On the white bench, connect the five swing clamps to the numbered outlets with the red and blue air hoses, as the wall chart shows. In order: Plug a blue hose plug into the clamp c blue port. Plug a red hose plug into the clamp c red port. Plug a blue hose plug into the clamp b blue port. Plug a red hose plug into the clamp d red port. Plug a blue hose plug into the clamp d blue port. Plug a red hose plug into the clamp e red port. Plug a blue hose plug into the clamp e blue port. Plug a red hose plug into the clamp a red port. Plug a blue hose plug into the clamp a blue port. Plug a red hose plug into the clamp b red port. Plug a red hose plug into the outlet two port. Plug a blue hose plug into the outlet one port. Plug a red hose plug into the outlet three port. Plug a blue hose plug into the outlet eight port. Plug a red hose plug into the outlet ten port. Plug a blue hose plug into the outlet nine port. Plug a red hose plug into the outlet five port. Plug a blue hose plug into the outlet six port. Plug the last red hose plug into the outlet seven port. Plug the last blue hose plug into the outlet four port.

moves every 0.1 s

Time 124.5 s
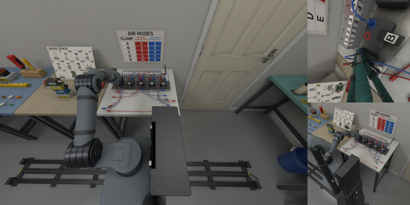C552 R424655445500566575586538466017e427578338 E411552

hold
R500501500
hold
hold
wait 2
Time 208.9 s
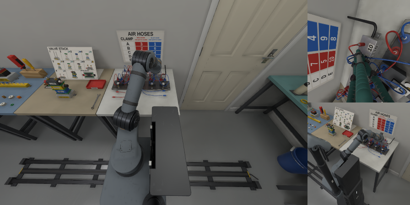C552 R505648468500567574585538465015e487566368 E411552

R500522498
R500524498
R500503503499500500500
hold
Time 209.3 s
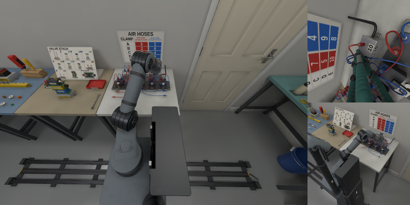C552 R506648468500566575585539465015e487567367 E411552

hold
hold
hold
hold
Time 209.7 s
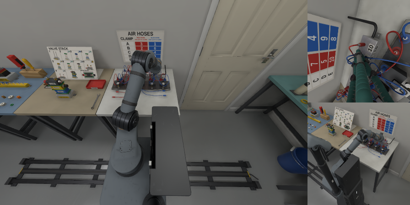C552 R505648468501567575586538465015e487567367 E411552

R501501502
R501500502
hold
hold
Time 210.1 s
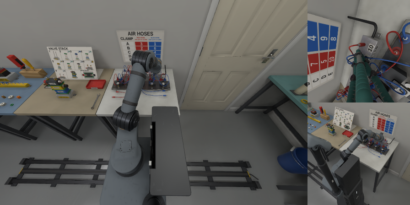C552 R505648467500567574586538465015e487566367 E411552

R500499501500500500510
R500499501500500500505
hold
hold
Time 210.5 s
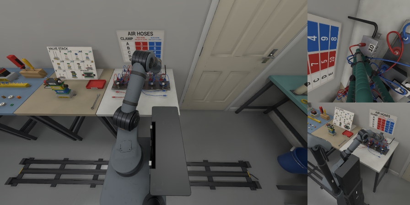C552 R505648468500567574585538465020e487566367 E411552

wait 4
R500501500
hold
R500502500
hold
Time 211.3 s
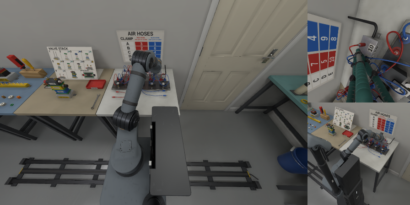C552 R505648467500567574586538465020e487566367 E411552

R500501500
hold
R500500500
R500498497
R500495494
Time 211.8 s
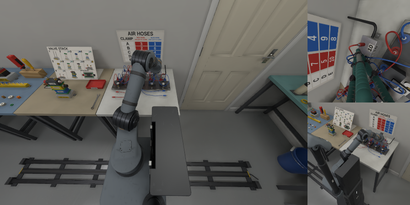C552 R505648466500567574585538465020e487566366 E411552

R499491491
R499488488
R497484482499501501500
R494481477498502502500
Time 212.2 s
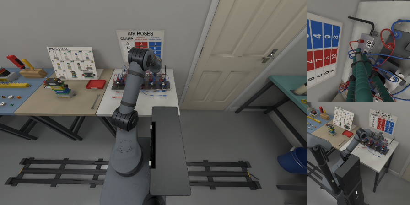C552 R504641460500567574585539464022e485560361 E411552

R489484478495504504500
R485489482493506507500
R485492485492508509500
R485493484491508509500
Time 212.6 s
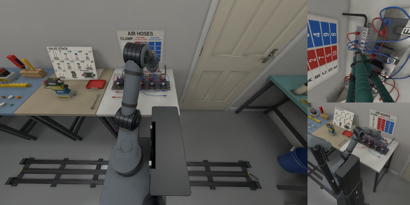C552 R498636452500574567576544452022e483553354 E411552

R477492480488510512500
R469491475484514515500
R466493472482517517500
R466497471481519518500
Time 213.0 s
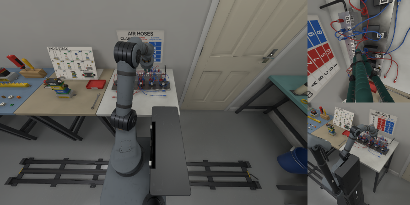C552 R485633442493586550553546429022e475550351 E411552

R466500472481518518500
R465503472481518518500
R464505472481517519500
R465507472481517519500
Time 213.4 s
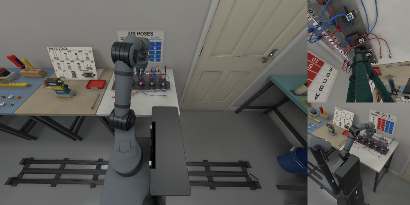C552 R470634429479593529520533408022e472551352 E411552

R466509473481517519500
R466511473481517519500
R467512474481517519500
R467514474481517519500
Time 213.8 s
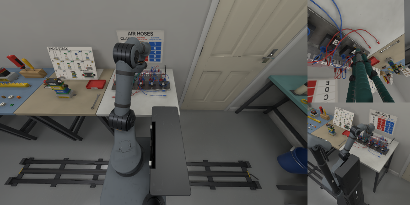C552 R455639418458590512489508401022e472553355 E411552

R467517476482517519500
R467520477482517519500
R468522478482517518500
R468525478483516517500
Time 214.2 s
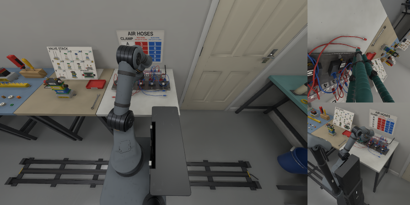C552 R441648408436577503466475409022e474557358 E411552

R469526479488511513500
R472525482494505506500
R478521486
R484516490
